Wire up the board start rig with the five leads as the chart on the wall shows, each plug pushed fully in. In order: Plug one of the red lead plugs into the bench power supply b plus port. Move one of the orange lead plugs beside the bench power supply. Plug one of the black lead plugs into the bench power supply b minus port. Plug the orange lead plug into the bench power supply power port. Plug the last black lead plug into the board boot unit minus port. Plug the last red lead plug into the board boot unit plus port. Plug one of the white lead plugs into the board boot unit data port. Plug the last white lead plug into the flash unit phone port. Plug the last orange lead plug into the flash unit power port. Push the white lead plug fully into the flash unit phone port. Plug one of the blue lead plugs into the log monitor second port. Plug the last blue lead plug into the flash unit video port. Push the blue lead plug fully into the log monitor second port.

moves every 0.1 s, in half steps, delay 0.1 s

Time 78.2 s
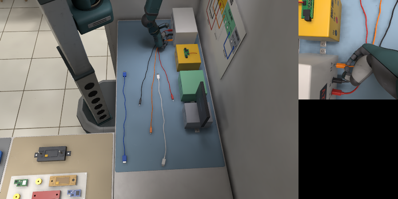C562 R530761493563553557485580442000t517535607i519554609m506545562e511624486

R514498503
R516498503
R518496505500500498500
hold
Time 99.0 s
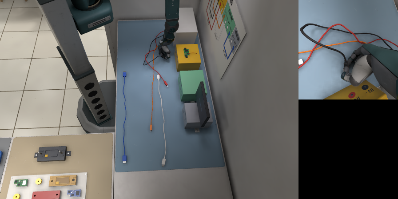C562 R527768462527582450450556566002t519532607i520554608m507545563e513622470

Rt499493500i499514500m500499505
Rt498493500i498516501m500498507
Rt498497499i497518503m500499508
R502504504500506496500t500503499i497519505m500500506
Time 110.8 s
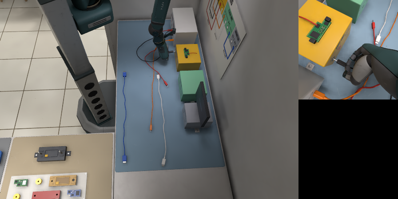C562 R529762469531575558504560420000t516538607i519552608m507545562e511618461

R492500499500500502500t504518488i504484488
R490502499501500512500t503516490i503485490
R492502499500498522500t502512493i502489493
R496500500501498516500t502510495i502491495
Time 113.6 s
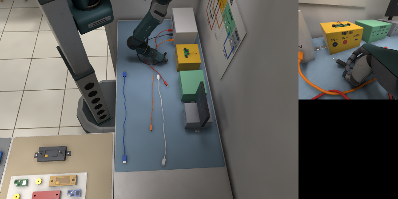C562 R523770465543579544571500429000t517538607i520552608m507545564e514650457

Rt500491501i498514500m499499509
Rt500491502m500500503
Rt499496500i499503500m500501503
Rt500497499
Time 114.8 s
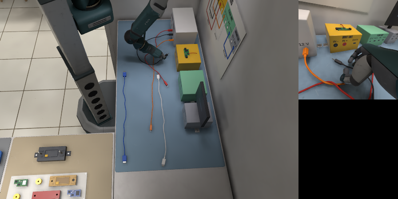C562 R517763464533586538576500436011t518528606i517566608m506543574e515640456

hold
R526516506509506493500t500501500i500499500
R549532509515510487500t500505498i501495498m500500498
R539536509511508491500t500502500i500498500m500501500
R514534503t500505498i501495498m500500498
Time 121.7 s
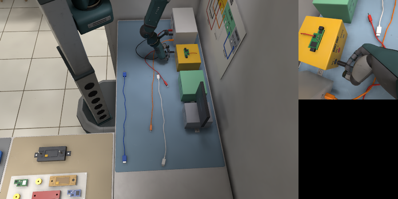C562 R531761469558560555503566425000t517538606i518557609m507545563e513626463

R518498503498498500500
R520498501498496500500
hold
hold
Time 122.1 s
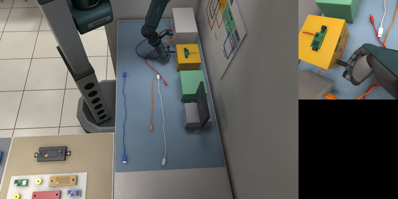C562 R532761470556561556504565424000t516538605i518557609m507545563e513625463

hold
hold
R518500503t503515492
R522500503
R522500503
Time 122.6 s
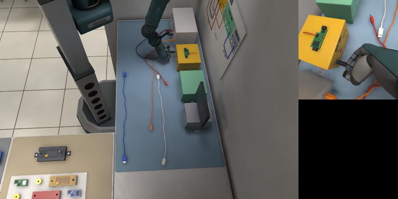C562 R533761470557561556505565424000t516538605i518557609m507545563e513625463

R522498503
hold
hold
hold
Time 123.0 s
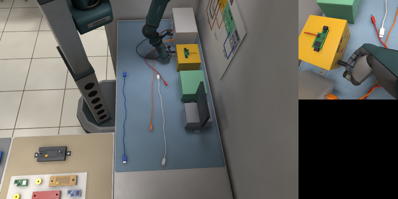C562 R533761470556561556504565424000t516538605i518558609m507545563e513624463

R514500503
R508500503
R502500502
R496500502
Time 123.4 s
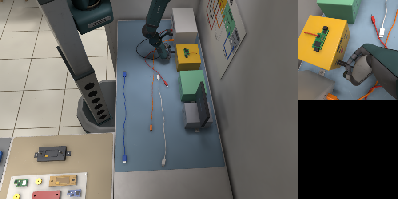C562 R533761470557561556505565424000t516538605i518558610m507545563e513625463

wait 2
Rt502514492i504484488
Rt502512493i503485489
Rt501508496i502489494
Rt500503499i500496498
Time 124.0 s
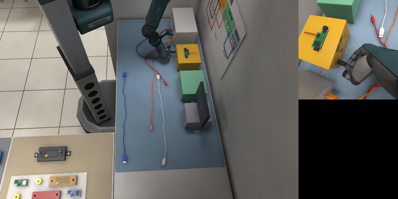C562 R533761470557561556505565424000t517539605i518558610m507545563e513625463

Rt499499500i499501500
Rt500497500i500503500
Rt500494500i500506499
Rt500494501i499507499m500499505
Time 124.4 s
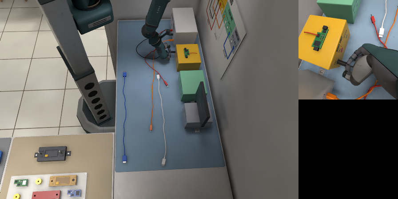C562 R533761470557561556505565424000t517537605i518560610m507545563e513625464

Ri499504499m500498507
Ri500500499m500499507
R494498498t500499500m500500506
R471486484500506500500
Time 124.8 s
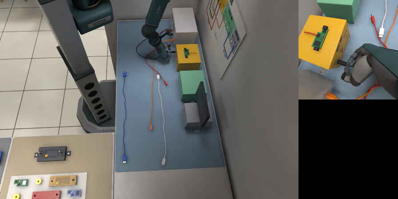C562 R533761470557561556505565424006t517532606i518564608m507543570e513625464

R452474473500510500500t501499500m500501503
R463480481
R488492495
hold
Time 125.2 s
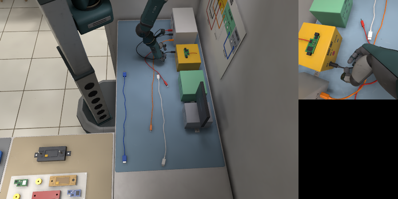C562 R526757466559561553502565424007t518531606i518563608m507544574e513622460

R500500500
R498500496498496500500t499496500i499503499
R499502480484480497500
R501504462468462494500i500503500
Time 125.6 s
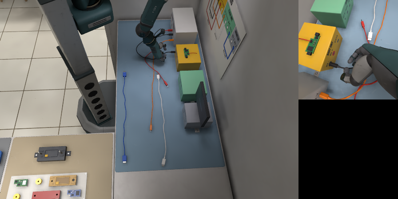C562 R526757465557562554504563423010t517529606i518565607m507544574e512622460

R499506452460454493500
R497504452458452493500
R497504456456452495500
R499504456456454497500
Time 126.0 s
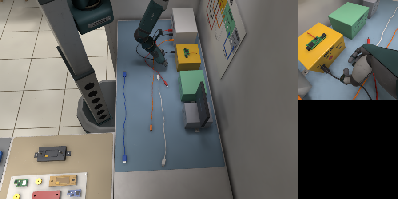C562 R525758455542575550535538414013t517527606i518567608m507544574e512624450

R499504456456456499500
R499504456456456499500
R499502458454456501500
R499502458454456503500
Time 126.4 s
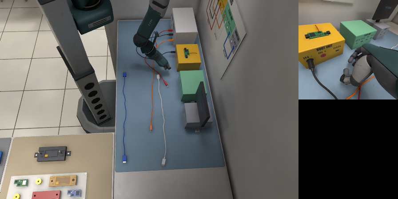C562 R524760445528590534564509424013t517527606i518567608m507544574e510626442

R499504458454458505500
R499504460454458505500
R499502460452458505500
R499502460451458507500
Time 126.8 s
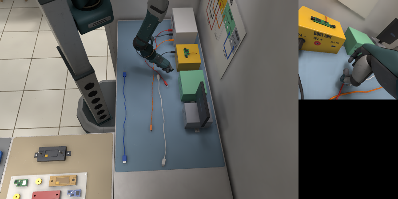C562 R523761435517598507585489449013t517527606i518567608m507544574e508627436

R499504460451460509500
R499504462451460509500
R499504462449462509500
R499504462449462511500
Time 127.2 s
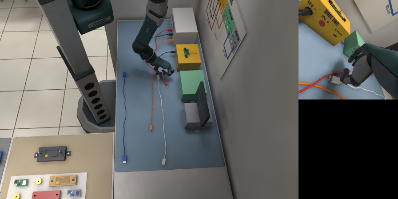C562 R523761426513596475597482482013t517527606i518567608m507544574e507629432

R499504462449464513500
R499504462449464513500
R498506464449466513500
R498506466451468513500
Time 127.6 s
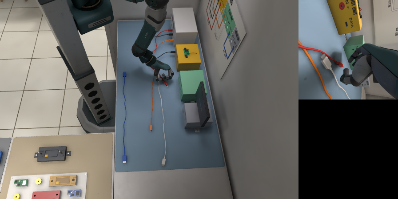C562 R523762416516582444598491515013t517527606i518567608m507544574e506633428

R498504478469480508500
hold
R498500498498500500500
hold
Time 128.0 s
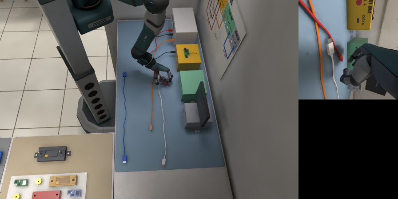C562 R523762412519571432596500527013t517527606i518567608m507544574e506637427

R502502502500500500500
R515516513500496500500
R525532520500492500500
R519536515
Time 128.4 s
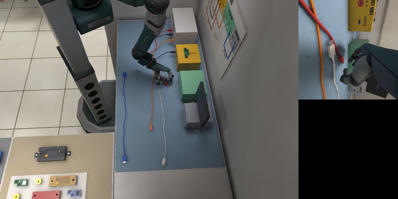C562 R525765413521571432596500530013t517527606i518567608m507544574e506638428

R508530507
R502518502
hold
hold
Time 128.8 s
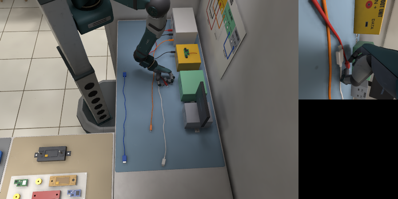C562 R526770415522571433595500531013t517527606i517567607m507544574e507644429

R500502502t501505500i500495500
hold
hold
R498504502i501495500
Ri501495500
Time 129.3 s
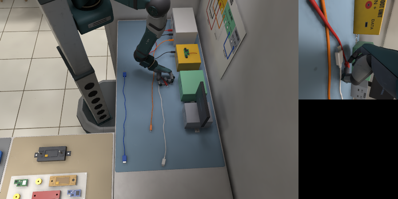C562 R527770415522571433595499531008t517531606i517565608m507544574e507644430

R496504500500500502500t500498501i501494500
Rt500496500
Ri501494499
Ri501493499
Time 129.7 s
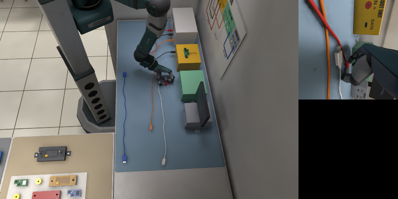C562 R527769415522571433595499531008t517530606i518563609m507544574e507644430

hold
Ri501494499
Ri501494499
Ri501494499
Ri501494499
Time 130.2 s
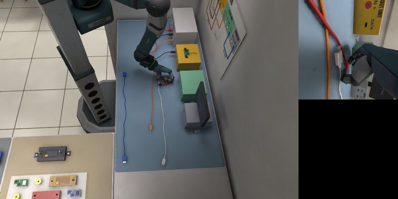C562 R527769415522571433595499531008t517528606i518559609m507544574e507643430

Ri501494499
Ri501494499
Rt500502500i500497499
Rt500506498i501494496m500500498
Rt501510496i502490494m500500497
Rt501509496i502489494m500500497
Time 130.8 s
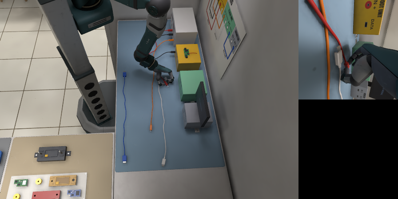C562 R527769415522571433595500531005t517531606i518557608m507544574e507643430

Ri502490496m500500497
Rt501507497m500500497
R498504500m500500497
Ri501489494m500500497
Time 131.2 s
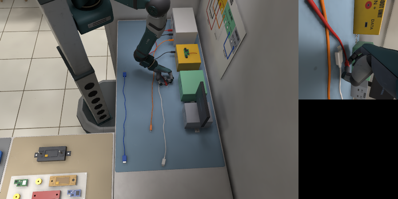C562 R527769415522571433595500531001t518534605i519556608m507544569e507643430

R498506502m500500497
hold
Rm500500497
R499502514492490503500
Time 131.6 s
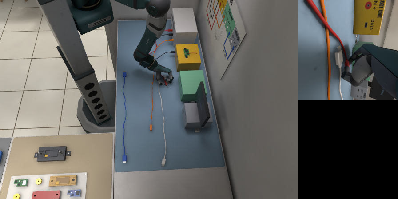C562 R526769415522571433595500531001t518534606i519556608m507544566e507643430

R499496542479472511500
R500492558473460520500m500501499
R500492554474458530500t500505497i502490495
R501494546477458539500t499502498i501493496m500501499
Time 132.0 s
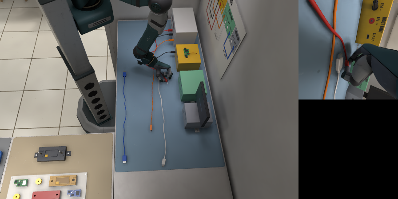C562 R527768422529564429587512547001t518534606i519556608m507544564e510643436

R503494542481458543500t499501499
R503494544485458543500t499502498
R501494544487458543500t500504497i502492495
R501494544489458543500t500505497i502491495
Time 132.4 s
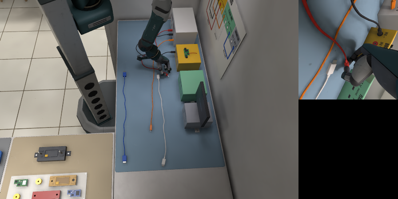C562 R527767432533563430560544567002t518534606i519556608m507545563e512632444

R503496542491458543500t500506497i502490494
R503498540493458546500t500507496i502490493
R503500538495458546500
R504504536495456542500
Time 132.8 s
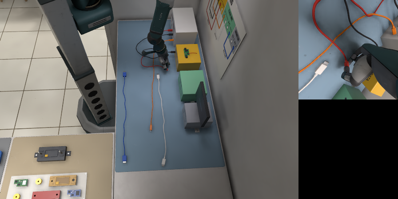C562 R528766441533569435519562576001t518534606i520555609m507545563e512623453

R502510534494452534500
R500512524497460522500
R499510512497482510500
hold
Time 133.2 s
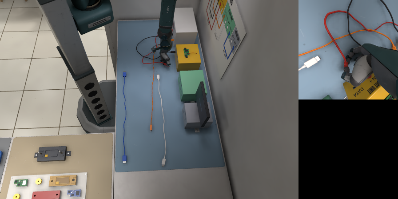C562 R529767448536575444477565572001t517533607i524553608m507545563e512621459

R496508500500500500500t502509494i497492494
Rt501511494i497490494
hold
R504508498
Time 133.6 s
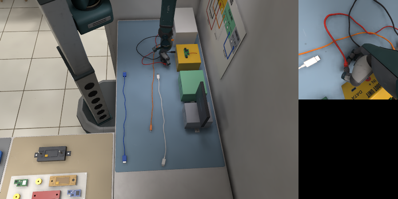C562 R528767449535576445474565572001t518533607i521553608m507545563e512621459

hold
Rt501512493i499489493
Rt501511494i499490493m500499501
Rt501505498i499498496m500499505
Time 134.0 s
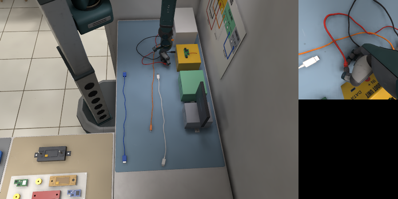C562 R529767449535576445474565572001t518533608i522553609m507545563e512621460

R502508494t500498499i496509498m500497508
Rt500496499i496513499m499500507
Rt499495499i496514500m499500506
Ri497515503m500501504
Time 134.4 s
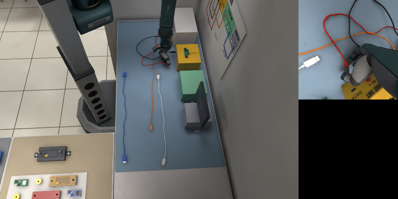C562 R528767449535576445474565572003t518531607i520555605m507543570e512621459

Rt500499500i496516504
Ri496517505
R502494498502516494500i496518505
R498470498505536488500i495519505
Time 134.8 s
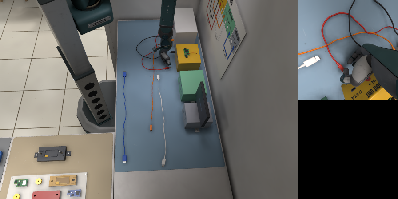C562 R529767449536575445474565572008t517528607i519558604m507544574e512621459

R494462496507556482500i496515504
R491468491511570481500i500499501
R491478491515576479500i501491499
R492484493517578479500i501489498
